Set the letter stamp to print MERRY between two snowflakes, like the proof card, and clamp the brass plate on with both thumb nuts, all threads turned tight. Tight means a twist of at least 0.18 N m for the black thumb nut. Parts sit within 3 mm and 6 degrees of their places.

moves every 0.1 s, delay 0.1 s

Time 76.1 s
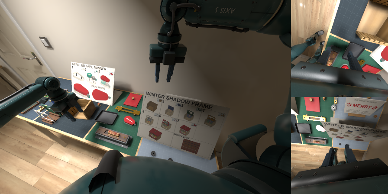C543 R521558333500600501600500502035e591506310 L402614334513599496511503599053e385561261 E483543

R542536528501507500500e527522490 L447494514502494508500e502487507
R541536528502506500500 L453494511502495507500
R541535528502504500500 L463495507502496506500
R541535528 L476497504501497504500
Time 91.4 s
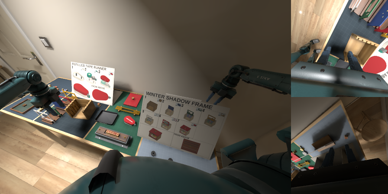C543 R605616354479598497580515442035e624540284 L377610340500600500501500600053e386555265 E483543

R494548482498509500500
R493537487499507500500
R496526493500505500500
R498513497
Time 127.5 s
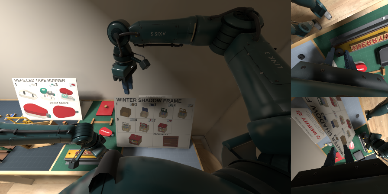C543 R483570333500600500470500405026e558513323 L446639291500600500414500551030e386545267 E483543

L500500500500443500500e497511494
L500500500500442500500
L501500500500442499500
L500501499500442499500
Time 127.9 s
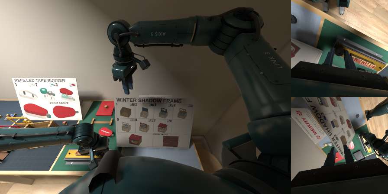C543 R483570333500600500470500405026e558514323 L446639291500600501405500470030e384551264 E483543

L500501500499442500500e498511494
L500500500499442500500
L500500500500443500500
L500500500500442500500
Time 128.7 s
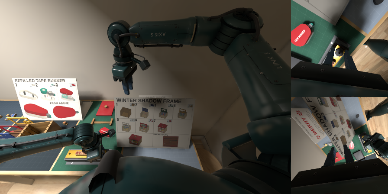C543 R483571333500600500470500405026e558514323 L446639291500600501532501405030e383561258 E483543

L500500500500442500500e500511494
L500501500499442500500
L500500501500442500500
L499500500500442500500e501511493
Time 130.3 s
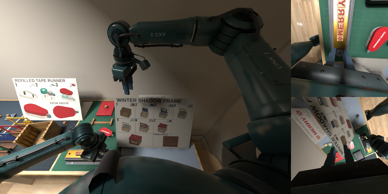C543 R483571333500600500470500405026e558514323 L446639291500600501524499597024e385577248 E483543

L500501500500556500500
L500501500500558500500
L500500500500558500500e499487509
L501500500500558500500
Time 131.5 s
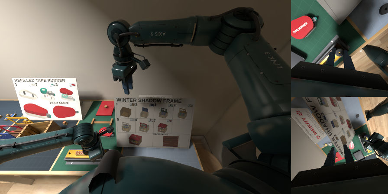C543 R483570333500600500470500405026e558514323 L446639291500600500540500408024e383562258 E483543

L500500500500558500500
L500500500500558501500
L500500500501558501500e503487509
L500500500501558500500
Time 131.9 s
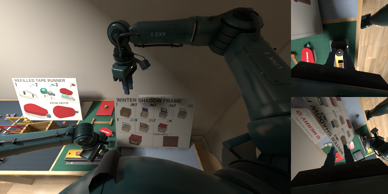C543 R483571333500600500470500405026e558514323 L446639291500600500468500405024e383558260 E483543

L500500500500558500500
L500500500500558500500
L500500500500558500500e503486508
L500500500500558500500
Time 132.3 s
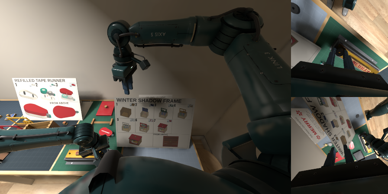C543 R483571333500600500470500405026e558514323 L446639291500600500404500471024e384552263 E483543

L500500500500558500500
L500500500501558500500
L500500500501558500500
L500500500500554501500e506486509
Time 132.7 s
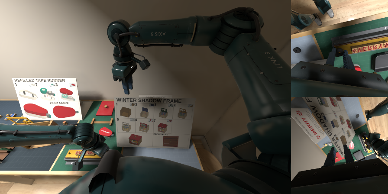C543 R483570333500600500470500405026e558514323 L446639291501600500415500553024e386547267 E483543

L499500500500535501500
hold
hold
L500500500
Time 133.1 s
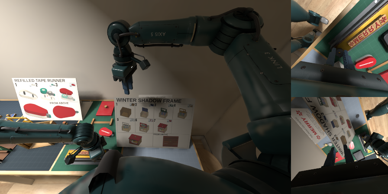C543 R483570333500600500470500405026e558514323 L446639291500600500443500582024e387543269 E483543

L500500500500500500510
L500500500500500500507
hold
hold
L500500500500496500500
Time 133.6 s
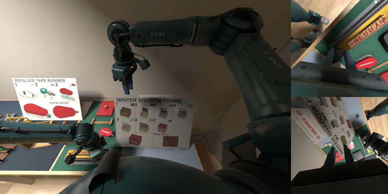C543 R483570333500600500470500405026e558514323 L446639291500600500443500582031e387543269 E483543

L500500500500477500500
L500500500500456500500
L500500500500444500500
L500500500500442499500
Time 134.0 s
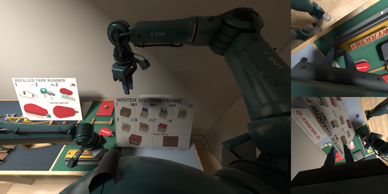C543 R483570333500600500470500405026e558514323 L446639291500600500420500560031e386546267 E483543

L501500500500442499500e496511493
L500501500500442500500
L501500500500442500500
L500500499499442500500
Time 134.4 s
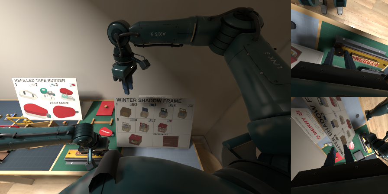C543 R483570333500600500470500405026e558514323 L446639291501600501402501480031e384551264 E483543

L500500500500442500500
L500501500500442500500e498510494
L500500500500442500500
L500500500500443500500
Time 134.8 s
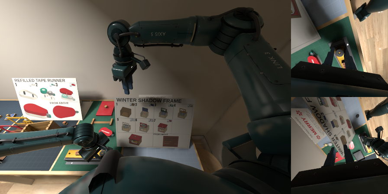C543 R483570333500600500470500405026e558514323 L446639291500600501441501419031e383556261 E483543

L500500500500442499500
L500500500500442499500e499510493
L500500500499442500500
L500500500499442500500
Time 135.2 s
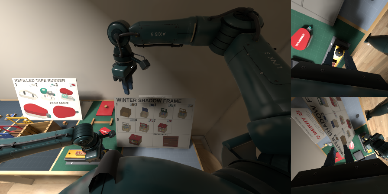C543 R483571333500600500470500405026e558514323 L446639291501600501532501405031e383561258 E483543

L500501500500442500500
L500501500500442500500e500511493
L500500500500442500500
L500500501500442500500
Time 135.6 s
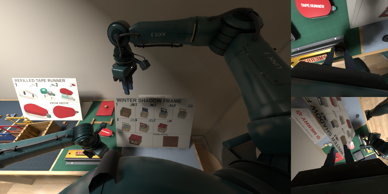C543 R483571333500600500470500405026e558514323 L446640291500600500592500461031e383567255 E483543

L500500500500442499500
L499500500500442499500e500510492
L499500499500442500500
L500500500500442500500
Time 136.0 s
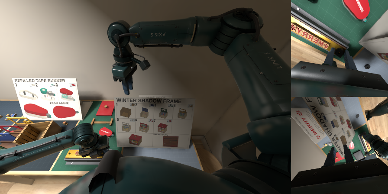C543 R483571333500600500470500405026e558514323 L446639291500600500590499543031e383571252 E483543

L501500500500442500500e503511494
L501500500500446500488
L500500500500466500500
hold
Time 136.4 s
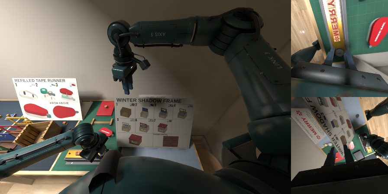C543 R483571333500600500470500405026e558514323 L446639291500600501529499596026e384576249 E483543

L500501500500498500500
L500501500500504500500
L500501500500524500494
L500501500500545500500
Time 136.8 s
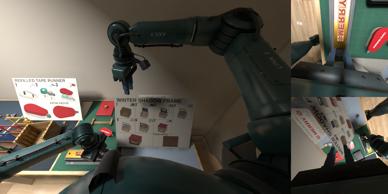C543 R483571333500600500470500405026e558514323 L446639291500600501520499598024e384577249 E483543

L500501500500556500500e496487508
L500501500500558500500
L500501500500558500500
L500501500500558500500
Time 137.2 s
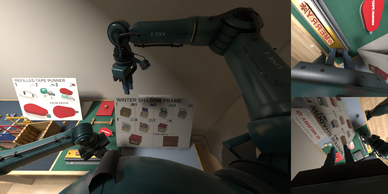C543 R483570333500600500470500405026e558514323 L446639291500600500581500559024e383572251 E483543

L500501500501558500500e499486508
L501501500501558500500
L501501500500558501500
L501501500500558501500
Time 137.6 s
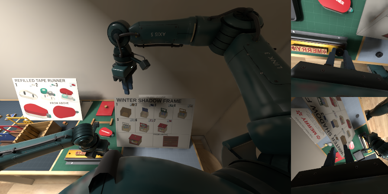C543 R483571333500600500470500405026e558514323 L446639291501600501598500479024e382567254 E483543

L500501500500558500500
L500501500500558500500e500487508
L500501500500558500500
L500501500501559500500
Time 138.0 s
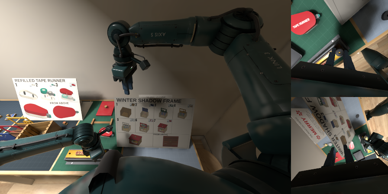C543 R483571333500600500470500405026e558514323 L446639291500600500559500419024e383562257 E483543

L500500500501558500500
L500500500500558501500e502487509
L500500500500558501500
L500500500500558500500
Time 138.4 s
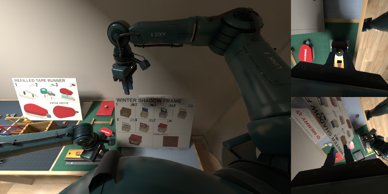C543 R483571333500600500470500405026e558514323 L446639291501600500478501402024e383557260 E483543

L500500500500557500500e503487508
L500500500501558500500
L500500500501558500500
L500500500500558500500
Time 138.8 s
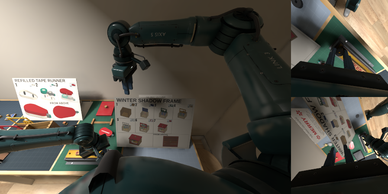C543 R483571333500600500470500405026e558514323 L446640291500600500408500461024e384552264 E483543

L500500500500558501500e504485509
L500500500501558501500
L500500500501558500500
L500500500500554500500
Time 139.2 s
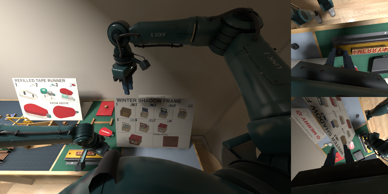C543 R483571333500600500470500405026e558514323 L446640291500600501410500544024e386547267 E483543

L499500500500535501500
hold
hold
L500500500500500500500
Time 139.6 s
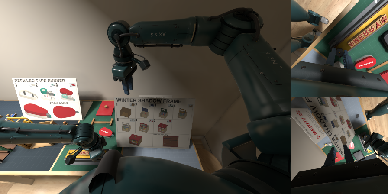C543 R483571333500600500470500405026e558514323 L446640291500600500444500583024e387544269 E483543

hold
hold
L500500500500500500510
L500500500500500500507
hold
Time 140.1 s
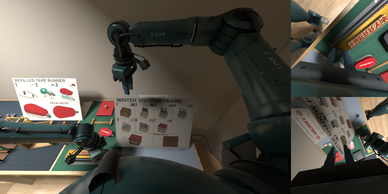C543 R483571333500600500470500405026e558514323 L446640291500600500444500583030e387544269 E483543

hold
L500500500500496500500
L500500500500476500500
L500500500500455500500
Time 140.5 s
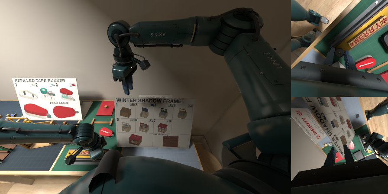C543 R483571333500600500470500405026e558514323 L446640291500600500439500579031e387544269 E483543

L500501500500444500500
L500500500500442499500e496511493
L500500500500442499500
L500500500500443500500
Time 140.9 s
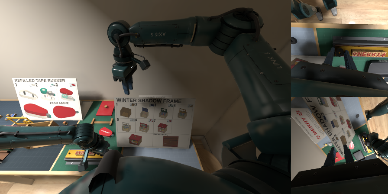C543 R483571333500600500470500405026e558514323 L446640291501600500401501511031e385548266 E483543

L500500500500443500500
L500500500500442500500
L500500500500442500500e498511494
L500501500500443500500
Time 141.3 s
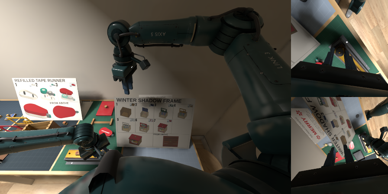C543 R483570333500600500470500405026e558514323 L446639291500600501426501433031e384554262 E483543

L500500499499442499500
L500500500500442499500
L500500500500442500500e499510494
L501500500500443500500
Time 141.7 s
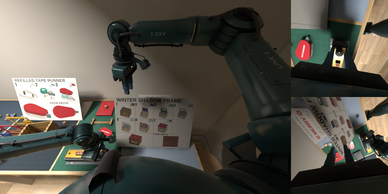C543 R483570333500600500470500405026e558514323 L446639291500600501501501400031e383559259 E483543

L501500500499442500500
L500501500499442500500
L499501501500442500500e499510493
L500500500500442500500
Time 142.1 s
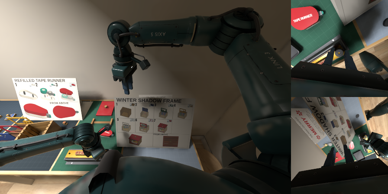C543 R483570333500600500470500405026e558514323 L446640291500600500575500434031e383564257 E483543

L500500500500442500500
L500500500500443499500
L499500500500442500500e500510493
L500500499500442500500
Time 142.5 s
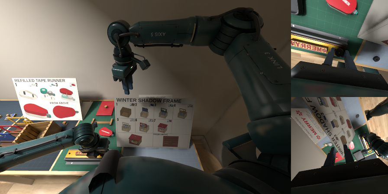C543 R483571333500600500470500405026e558514323 L446640291500600500599500512031e383569253 E483543

L501500500500442500500
L500500500500442500500
L500500500500442500500e502510493
L500500500500446500488
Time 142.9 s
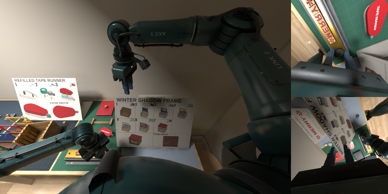C543 R483570333500600500470500405026e558514323 L446639291500600500556500583031e384574250 E483543

L500500500500466500500
L500501499500487500500
hold
L500501500500504500500
